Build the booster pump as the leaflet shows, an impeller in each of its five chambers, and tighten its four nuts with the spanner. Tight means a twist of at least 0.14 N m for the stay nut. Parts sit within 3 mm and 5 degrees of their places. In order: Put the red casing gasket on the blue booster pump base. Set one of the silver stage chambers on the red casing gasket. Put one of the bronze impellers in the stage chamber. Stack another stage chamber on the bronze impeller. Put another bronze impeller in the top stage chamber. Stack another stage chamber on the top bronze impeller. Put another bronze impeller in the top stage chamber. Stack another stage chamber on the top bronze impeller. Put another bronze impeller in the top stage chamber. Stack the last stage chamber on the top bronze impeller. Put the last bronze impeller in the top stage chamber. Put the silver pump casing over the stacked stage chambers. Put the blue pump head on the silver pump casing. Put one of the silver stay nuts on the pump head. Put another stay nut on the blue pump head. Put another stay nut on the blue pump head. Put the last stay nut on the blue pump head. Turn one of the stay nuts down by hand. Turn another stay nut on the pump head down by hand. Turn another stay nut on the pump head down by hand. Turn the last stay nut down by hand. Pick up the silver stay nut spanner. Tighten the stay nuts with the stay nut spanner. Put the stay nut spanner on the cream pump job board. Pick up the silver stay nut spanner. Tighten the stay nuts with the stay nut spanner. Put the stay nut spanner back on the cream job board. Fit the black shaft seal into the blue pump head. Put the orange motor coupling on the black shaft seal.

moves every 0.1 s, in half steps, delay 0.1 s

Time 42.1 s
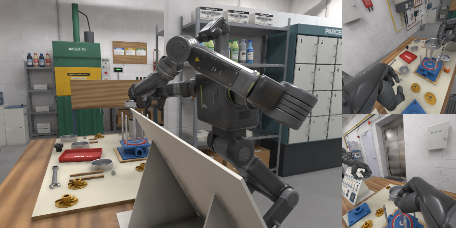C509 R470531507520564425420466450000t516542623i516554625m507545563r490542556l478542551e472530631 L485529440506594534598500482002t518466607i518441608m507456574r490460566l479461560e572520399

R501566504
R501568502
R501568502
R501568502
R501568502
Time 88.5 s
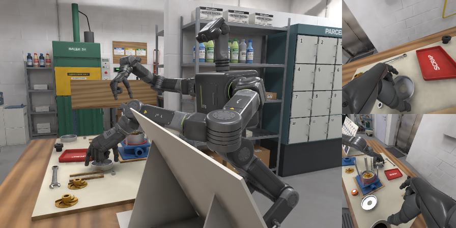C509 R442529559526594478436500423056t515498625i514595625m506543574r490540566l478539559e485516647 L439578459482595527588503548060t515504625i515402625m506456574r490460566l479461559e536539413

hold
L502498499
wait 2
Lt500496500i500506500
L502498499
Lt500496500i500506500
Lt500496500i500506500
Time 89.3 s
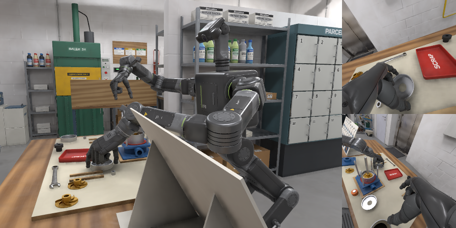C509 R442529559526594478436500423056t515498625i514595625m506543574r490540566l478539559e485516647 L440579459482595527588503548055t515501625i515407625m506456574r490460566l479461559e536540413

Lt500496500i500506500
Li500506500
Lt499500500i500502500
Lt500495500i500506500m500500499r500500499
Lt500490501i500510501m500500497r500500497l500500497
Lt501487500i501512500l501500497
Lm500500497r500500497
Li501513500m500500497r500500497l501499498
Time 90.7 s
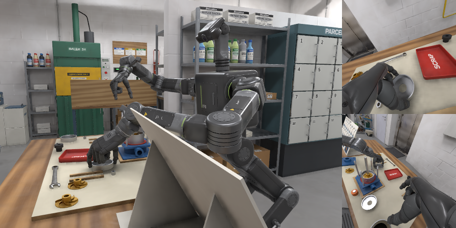C509 R442529559526594478436500423056t515498625i514595625m506543574r490540566l478539559e485516647 L439579459482595527588503548048t515498625i515413626m506456567r490460559l479460553e536540413

L502470499m500500497l500499498
L502458499e496476495
L502438499m500499498r499499499l500499499
L503418501
L508400510
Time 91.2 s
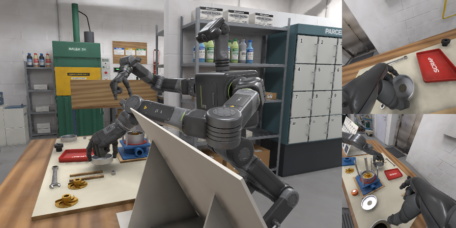C509 R442529559526594478436500423056t515498625i514595625m506543574r490540566l478539559e485516647 L439572459482595527588503548048t515497625i515413626m506456563r490459557l478459551e535536413

L516390520500498500500r500498499
L525388534e480448505
L531392546500498500500e477444508
L536396555500496500500
R502498499 L541402562500496500500
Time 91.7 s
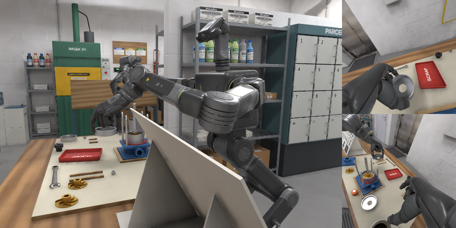C509 R442529559526594478436500423056t515498625i514595625m506543574r490540566l478539559e485516647 L443547465481595527587503549048t515497625i515413626m506455563r490457556l478458551e531524413

L545410567500496500500
L547416572
L551424577500498500500
L555434582500496500500e460446542
L554456581e467446539
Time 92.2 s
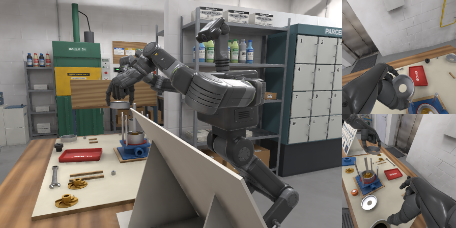C509 R442529559526594478436500423056t515498625i514595625m506543574r490540566l478539559e485516647 L453526482480594526586504552048t515497625i515413626m506455563r490457556l478458551e523512420

L550476574e477442536
L538496554e487458524
L527506535e495470515
L514506516t502487500e497484510
Le499494503
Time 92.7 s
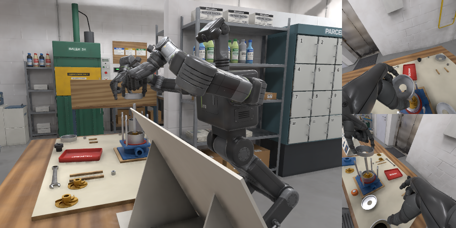C509 R442529559526594478436500423056t515498625i514595625m506543574r490540566l478539559e485516647 L463521498480595526585504553048t515497625i515413626m506455563r490457556l478458551e518501427

L504498499
L504496499
hold
hold
hold
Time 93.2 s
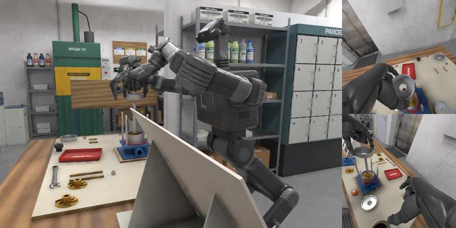C509 R442529559526594478436500423056t515498625i514595625m506543574r490540566l478539559e485516647 L464521498480595526585503553048t516497625i515413626m506455563r490457556l478458551e518500427

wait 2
L503508497502496499500
L502516495502492499500t500488500
L502526495
L501530497
L502536499
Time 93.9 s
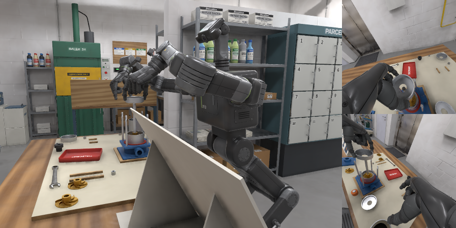C509 R442529559526594478436500423056t515498625i514595625m506543574r490540566l478539559e485516647 L464525498480594526583503556048t515497625i515413626m506455563r490457556l478458551e517502427

L502544499
L504558499
L504572499e502536493
L504578499
L503578497
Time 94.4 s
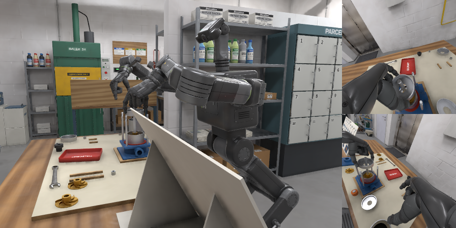C509 R442529559526594478436500423056t515498625i514595625m506543574r490540566l478539559e485516647 L464540498480594526583503556048t515498625i515413626m506455563r490457556l478458551e517509425

L504568499
L502556499
L502542499
L504532499
L504522499
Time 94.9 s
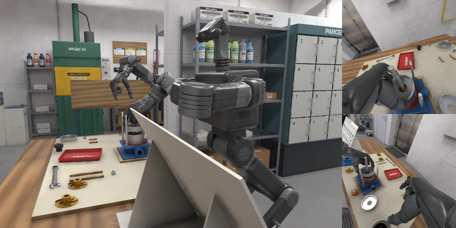C509 R442529559526594478436500423056t515498625i514595625m506543574r490540566l478539559e485516647 L464555498480594526583503556048t515498625i515413626m506455563r490457556l478458551e518519424

L502514499
L502508499e500500500
Le500496500
hold
hold
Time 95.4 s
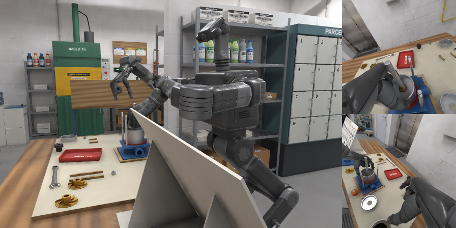C509 R442529559526594478436500423056t515498625i514595625m506543574r490540566l478539559e485516647 L464557498479594526583503556048t515497624i515413626m506455563r490457556l478458551e518520424

Lt500491501i501509500
Lt500497500i500503500
Lt500501500i500499500
Lt500501500i500499500
Lt500502500i500498500
Lt500502500i500498500
Lt500504500i500494500m500500502r500501501l500501501
Lt500502500m500501506r500501502
Lm500502507r500502506l501502505
Lm500501507r500501504l501501504
Li500499500m500500506r500503504
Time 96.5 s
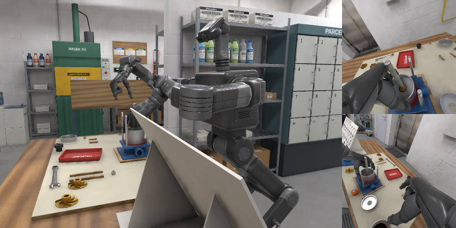C509 R442529559526594478436500423056t515498625i514595625m506543574r490540566l478539559e485516647 L464558498480594526583503556057t515502624i515405625m506456568r490458558l478460553e518520424

Lr500501505l501501503
hold
Lm500500501l500501503
hold
Lr500500501
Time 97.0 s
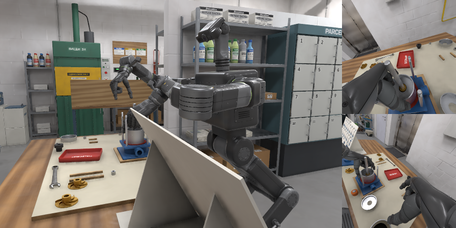C509 R442529559526594478436500423056t515498625i514595625m506543574r490540566l478539559e485516647 L464558498480594526583503556057t515502624i515404625m506457574r490460565l479461559e518520424

L504492499
L504480499
L502460499l500499501
L502438499
L501416491500498500500e500452500
L501402478500496500500e509440495
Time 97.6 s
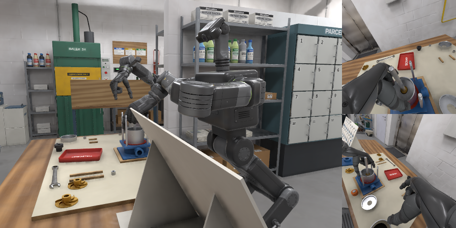C509 R442529559526594478436500423056t515498625i514595625m506543574r490540566l478539559e485516647 L464551498480594526583503556057t515502624i515404625m506457574r490460566l478461560e518517425

L498410454500496500500
L494436424500496500500
L488472400499494498500t500495500i500505500
L483502392499494498500t500489500i500511500
L477524394499494498500t500489500i500511500
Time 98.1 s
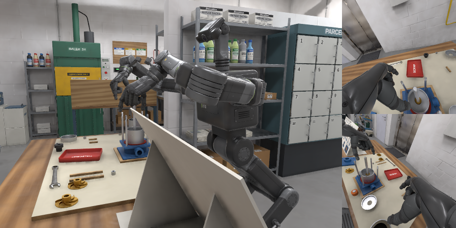C509 R442529559526594478436500423056t515498625i514595625m506543574r490540566l478539559e485516647 L462534485479595525581502559055t515501625i515405626m506457574r490460566l478461560e525509418

L474536397498494501500t500489500i500511500
L470544403498492501500t500489500i500511500e550526467
L466548404497492499500t500490500i500511500
L463550407499492498500t500491500i500511500
L462554410500494500500t500491500i500506500
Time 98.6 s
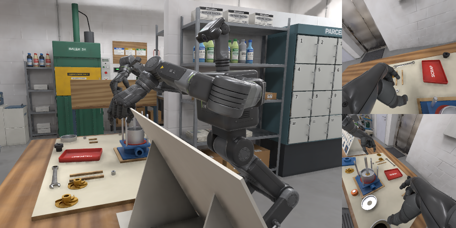C509 R442529559526594478436500423056t515498625i514595625m506543574r490540566l478539559e485516647 L455543460479595523577502563029t515484625i515423626m506457574r490460566l478461560e538515409

L456556412498494501500t500501500i500502500
L453556415498494501500t500496499i500507499m500500499r500500499l501500499
L448554421498492501500t500499500i500502500m500500501r500499500l501500500
L445556422t500497499i500503499m500500501e489516506
L446552430500494500500t500493499i501506499m500500499r500500499l500500499e481514511
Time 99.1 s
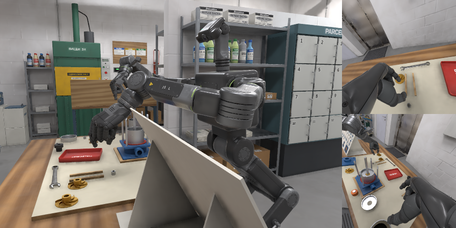C509 R442529559526594478436500423056t515498625i514595625m506543574r490540566l478539559e485516647 L444557439479595521574501567018t515477624i515432625m506457573r490460566l479461559e541522407

L449546440t500499500i500501500m500499500r500501500l500501500
L456536454498496501500t500496500i500504500m500500499r500500499l500500499
L467524467t500502501i499496501m500500501r500500501l500500501
L481514483
L491504493
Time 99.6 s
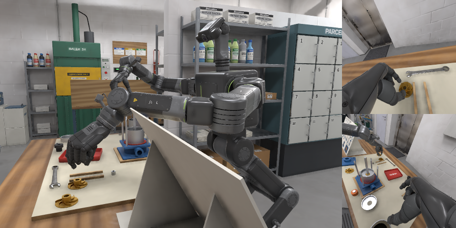C509 R442529559526594478436500423056t515498625i514595625m506543574r490540566l478539559e485516647 L432568425479596520572501569012t515473624i515435625m506457573r490460565l479461559e537526410

hold
hold
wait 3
L501496502
hold
hold
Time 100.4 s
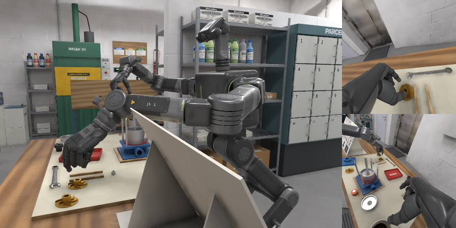C509 R442529559526594478436500423056t515498625i514595625m506543574r490540566l478539559e485516647 L430568424479596520572502570016t515475625i515432626m506457574r490460566l479461560e536526411

hold
L502506499
L504516501
L504532501
L504538501
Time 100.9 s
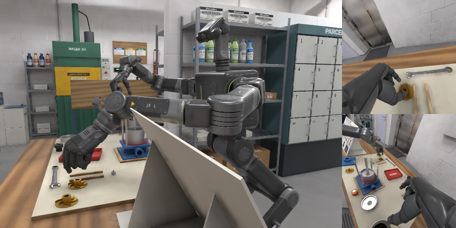C509 R442529559526594478436500423056t515498625i514595625m506543574r490540566l478539559e485516647 L430570424478596520572502570016t515475625i515432626m506457574r490460566l479461560e536527411

L504538499
L502530499
L503524501
L503516501
L502508499
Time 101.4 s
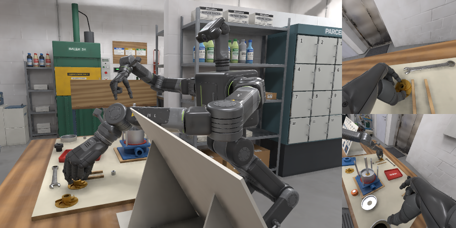C509 R442529559526594478436500423056t515498625i514595625m506543574r490540566l478539559e485516647 L431579424479596520572502570016t515475625i515432626m506457574r490460566l479461560e536531411

hold
hold
hold
Lt499494500i500506500
hold
Lt500494500i501507500
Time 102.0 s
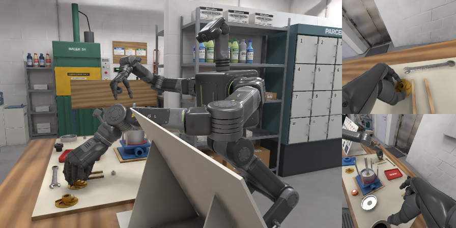C509 R442529559526594478436500423056t515498625i514595625m506543574r490540566l478539559e485516647 L431579424478596520572502570014t515474625i515434626m506457574r490460566l479461560e536531411

Lt500494500i501507500
Lt499494499i500502499
Lt499498499i500504499
Lt500493498i501508498m500500499r500500499l500500499
Lt500490497i502513497m500500497r500500497l500500497
Lt500487496i502515495l501500497
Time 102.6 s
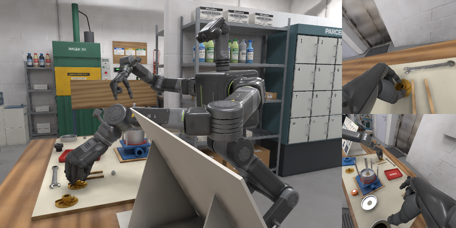C509 R442529559526594478436500423056t515498625i514595625m506543574r490540566l478539559e485516647 L431579424478596520572502570008t516470625i515438626m506457574r490460566l479461560e536531411

Lm500500497r500500497
Lm500500497r500500497l501499497
L503504501i502513496m500500497r500500497
Lm500500497r500500497
Lm500500497r500500497l500500498
hold
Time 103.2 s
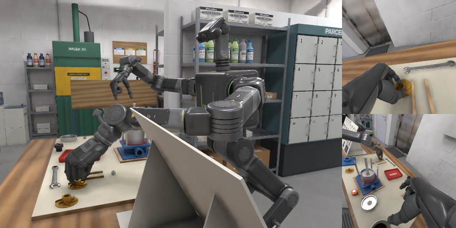C509 R442529559526594478436500423056t515498625i514595625m506543574r490540566l478539559e485516647 L430579424478596520572502570007t516470624i515439626m507456568r491460560l479460554e536531411

Lm500500497r500499497l500500498
L503496501
L503488501m500500497l500499498
L503474501
L505458502t501491498i502510497m500499498r499499499e501476496
L509442514t501494499i501507498m500499500r499498500
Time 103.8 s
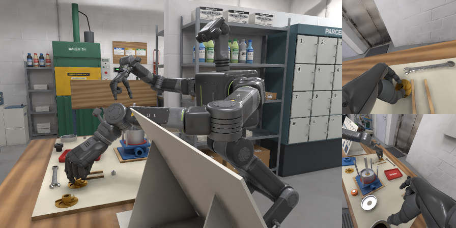C509 R442529559526594478436500423056t515498625i514595625m506543574r490540566l478539559e485516647 L430577425479596520572502570007t515470624i515439626m507456564r491459557l479459551e536531411

L516428528m500500502r499499501l500500501
L524420549502502499500t501492498i501508497
L531416563t502490497i502509497m500500501
L536416576t502489497i502510497m500499499r500499499
L540418581500502500500t502488497i502512497l500500499e491462503
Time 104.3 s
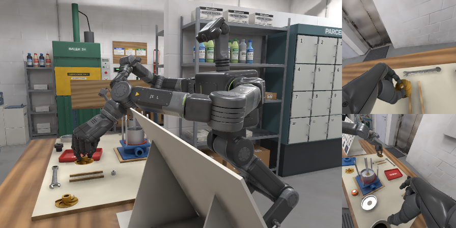C509 R442529559526594478436500423056t515498625i514595625m506543574r490540566l478539559e485516647 L434561433479596520572501569008t515470624i516439626m507456565r490458558l478459552e536524410

L541422585500504500500t502487497i502513496m500500498e486460507
L541428585e481462511
L542430589499504498500i501513496r500500499e476464515
L543430591
L543432591500504500500
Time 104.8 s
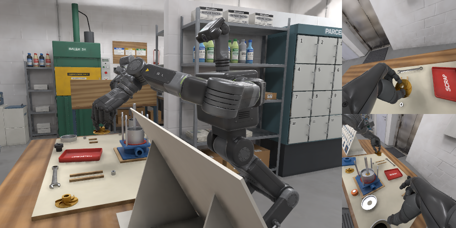C509 R442529559526594478436500423056t515498625i514595625m506543574r490540566l478539559e485516647 L444543453479596520573502568008t515470624i516439626m507455563r490457556l478459551e533515412

L544434593502504499500
L545438592
L546440594500504500500
L547444596e462448543
L547448596e468430547
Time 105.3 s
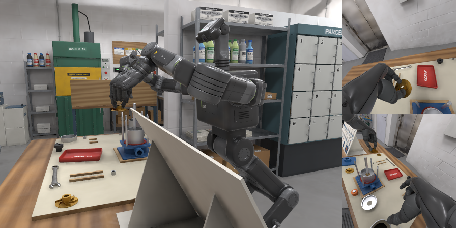C509 R442529559526594478436500423056t515498625i514595625m506543574r490540566l478539559e485516647 L454527476479596521575502566008t515470624i515439626m507456563r490457556l478459551e524506419

L545460590501502497500e476424551
L539472580e483428548
L528492556e491452533
L520508531500502500500e491484518
L511510513e496498506
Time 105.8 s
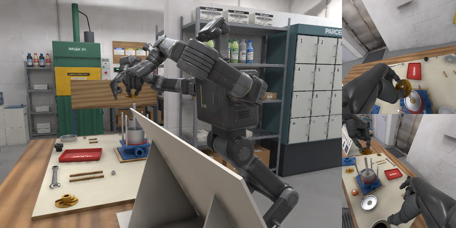C509 R442529559526594478436500423056t515498625i514595625m506543574r490540566l478539559e485516647 L463519497480596521576502565008t515470624i515439626m507456563r490457556l478459551e519490430

Le497500503
hold
hold
L502498499
L501504497
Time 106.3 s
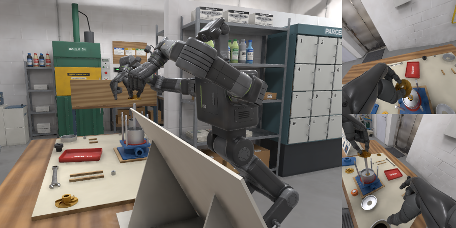C509 R442529559526594478436500423056t515498625i514595625m506543574r490540566l478539559e485516647 L464521499480596521577502564008t515470624i515439626m507456563r490457556l478459551e518490431

L501514497503500501500
L501524497
L503526497
L503532497
L504540499
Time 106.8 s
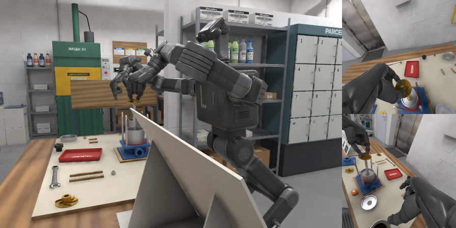C509 R442529559526594478436500423056t515498625i514595625m506543574r490540566l478539559e485516647 L464525499480595522577501564008t515470624i515439626m507456563r490457556l478459551e518492430

L502552499
L502564499
L502574499
L504576499e492540496
L504570499e495532498
